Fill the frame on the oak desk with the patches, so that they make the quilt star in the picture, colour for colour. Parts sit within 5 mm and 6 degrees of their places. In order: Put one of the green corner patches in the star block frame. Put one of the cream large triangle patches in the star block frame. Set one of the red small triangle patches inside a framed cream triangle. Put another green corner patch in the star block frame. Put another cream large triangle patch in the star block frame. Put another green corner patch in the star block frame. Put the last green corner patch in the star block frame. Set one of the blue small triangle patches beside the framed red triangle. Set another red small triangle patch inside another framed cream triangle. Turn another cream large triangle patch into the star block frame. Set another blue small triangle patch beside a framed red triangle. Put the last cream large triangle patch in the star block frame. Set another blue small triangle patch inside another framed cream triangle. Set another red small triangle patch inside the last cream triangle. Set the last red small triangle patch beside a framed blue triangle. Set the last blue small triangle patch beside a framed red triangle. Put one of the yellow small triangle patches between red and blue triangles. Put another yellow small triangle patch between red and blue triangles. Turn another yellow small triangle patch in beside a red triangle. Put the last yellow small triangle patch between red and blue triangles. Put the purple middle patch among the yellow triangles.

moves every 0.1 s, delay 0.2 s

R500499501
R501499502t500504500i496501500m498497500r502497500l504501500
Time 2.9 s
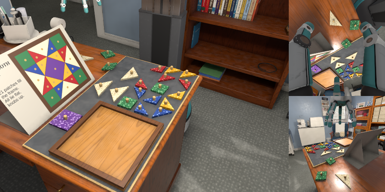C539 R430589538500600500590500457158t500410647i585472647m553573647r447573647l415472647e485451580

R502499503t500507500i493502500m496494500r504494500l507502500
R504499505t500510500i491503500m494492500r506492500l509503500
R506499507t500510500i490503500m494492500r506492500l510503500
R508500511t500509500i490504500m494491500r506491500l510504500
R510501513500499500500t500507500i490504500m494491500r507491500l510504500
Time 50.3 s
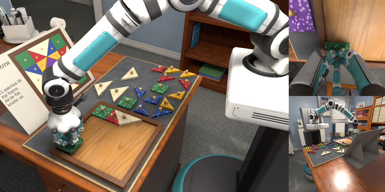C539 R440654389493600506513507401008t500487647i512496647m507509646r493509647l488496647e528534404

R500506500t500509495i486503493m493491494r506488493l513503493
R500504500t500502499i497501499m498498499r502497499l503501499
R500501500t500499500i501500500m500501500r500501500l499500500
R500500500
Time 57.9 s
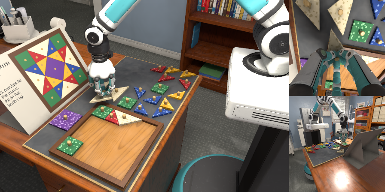C539 R462646440500600500535500406009t500488646i511497647m507510646r492510646l488496647e539516430

R481499453
R482502455
R485508463
R490514474
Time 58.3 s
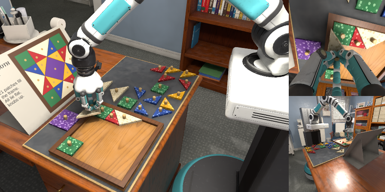C539 R454646421500600500535500406009t500488646i511497647m507510646r492510646l488496647e535519423

R496514487
R500511496
R501505500
hold
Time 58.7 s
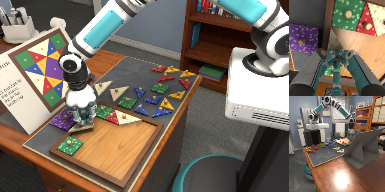C539 R450652411500600500535500406009t500488646i511497647m507510646r492510646l488496647e531526417

Ri482507488l518508488
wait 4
R501499502
hold
hold
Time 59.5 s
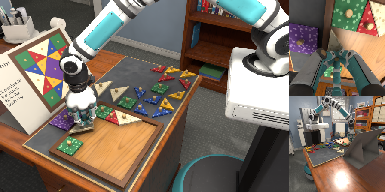C539 R450653411500600500535500406009t500488646i511497647m507510646r492510646l488496647e530527417

hold
R502503500
R502508501
R501509501
R501506501t500508495i486505491m491489492r508488492l514506491
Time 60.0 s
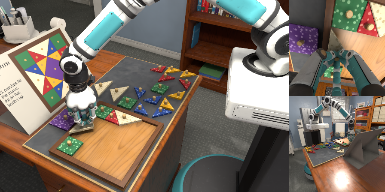C539 R450654412500600500535500406009t500488646i511497647m507510646r492510646l488496647e530527417

R501504501t500503498i495502497m497496497r503496497l505502497
R500502501t500499500i501500500m501500500r500501500l499500500
R500501501
Rt500499500m500501500r499500500
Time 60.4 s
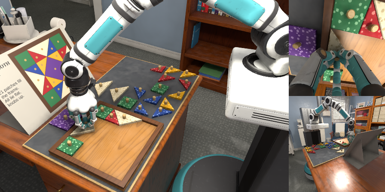C539 R450658412500600500535500406009t500488646i511497647m507510647r492511647l488496647e529529417

Ri501500500m500501500r499500500l499500500
Rt500497499i503499499m501502499r498502499l497499499
Rt500496499i504499499m502503499r498503499l496499499
Rt500497500
R501498500i503499500
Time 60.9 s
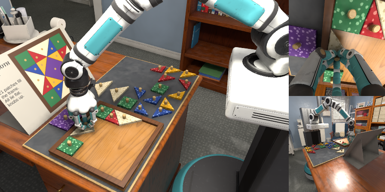C539 R450658412500600500535500406014t500486646i513496647m509512647r491513647l485496647e529530417

R501491500t500496501i505498500m503504500r498503500l496498500
R503484502t500496501r498503501
R512479512500502500500m502503501
R522479523500504500500
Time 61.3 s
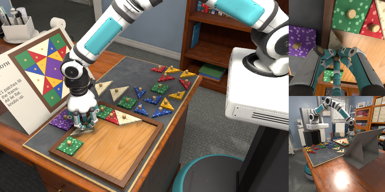C539 R450657412500600500535500406021t500482646i517495646m511515646r489515646l482495646e529529417

R530486533500505500500t500499500
R536494539500505500500
R538499541500505499500
R538499541500505499500
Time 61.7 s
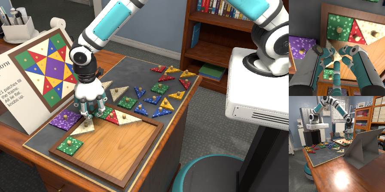C539 R458649421499600500530500405027t500479647i520494646m513518647r487517647l479493646e536519421

R537499541500504500500
R536499539501504500500
R533500534501504499500
R527501528500504499500
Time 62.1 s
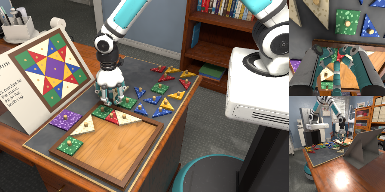C539 R475649439500600499523499403027t500478646i520494646m513518647r487517647l479493646e543511430

R517503518
R509506509501501500500
R504505504501501500500
hold
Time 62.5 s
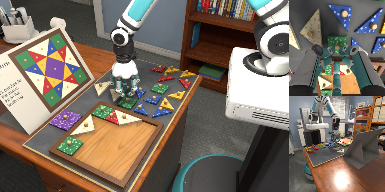C539 R486650451500600499518499402027t500478646i520494646m513518647r487517647l479493646e548508436

hold
hold
R501508500
R501518500t500502500i499500500m499498500r501498500l501501500
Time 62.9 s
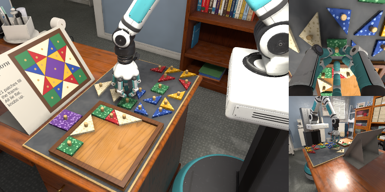C539 R487651452500600500517500401027t500478646i520494646m513518647r487517647l479493646e548508436

R500521500t500505500i496501500m497495499r503496499l504502500
R500518500
R501511500t500505500i496501500m497495500r503496500l504501500
R501504501t500505500i496501500m497496500r503497500l504501500
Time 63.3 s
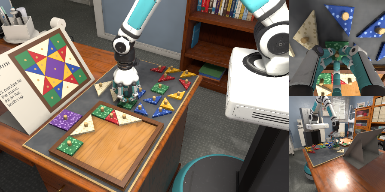C539 R487659452501600500517500401022t500481647i519494646m511515647r489515647l481494646e544512437

R501501501t500505500i496501500r503497500l504501500
Rt500505500i496501500m496496500r503496500l504501500
R501499500t500501500i495502500m499500500r503496500l505501500
Ri495502500r500500499l505501500
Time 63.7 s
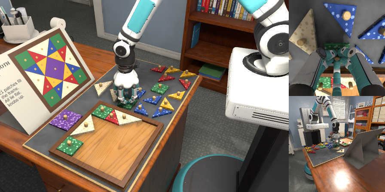C539 R487661452500600500517500401012t500487647i515495647m509511647r492512647l485495647e542514438

R501498500t500502499i499500500m498498499r501498499l501500500
R501492501t500508496i493502495m494491495r505493495l506503495
R501484499t500512494i486504491m490485491r510487492l513505491
R501472491t500515492i482506488m488482487r512483488l518506488
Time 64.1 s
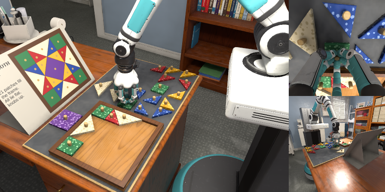C539 R487661451500600500517500401012t500487647i513496648m508512648r492512647l487496648e542514438

R500464480
R501471465t500514492
R500483453
R499493447
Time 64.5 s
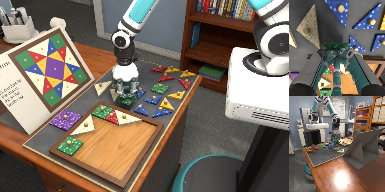C539 R487648445500600501517501401008t500488647i512496646m507510647r493510647l488496646e548507434

R498497446499501500500
R499499446
R499499446
R499499445
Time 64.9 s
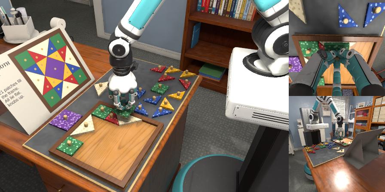C539 R486646421500600501516501401008t500488647i512496646m507510647r493510647l488496646e550504423

R499499445499501500500
R500499446
R500499447
R499500446
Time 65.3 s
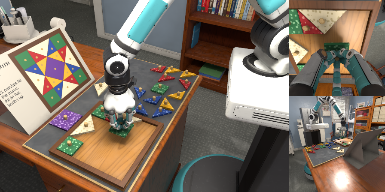C539 R485646397500600500515500401008t500488647i512496646m507510647r493510647l488496646e550505412

R499501448
R500508457
R500514469500501500500
R500515484
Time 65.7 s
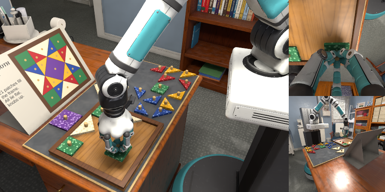C539 R484647373500600500515500401008t500488647i512496646m507510647r493510647l488496646e549509400

R501512495
R501506500r511485489l516504490
hold
R501498501499500501500
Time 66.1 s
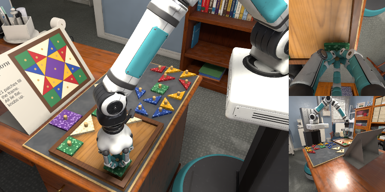C539 R484653367501600501514501401008t500488647i512496646m507510647r493510647l488496646e546514395

hold
hold
R501503500
R501508500500501500500
